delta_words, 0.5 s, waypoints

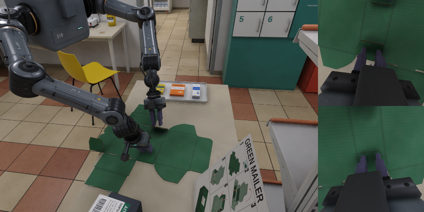R -77 694 659, 31 89 32, 93 -23 -27, 24. L -32 672 809, 8 89 -45, -93 23 27, 24. Base. Camera 722, -2 58 82, 100 3 0

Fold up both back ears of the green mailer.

R left 3 up 5 away 1 tipaway 1 open 1 L left 4 down 8 near 5 tipaway 0 B500500500
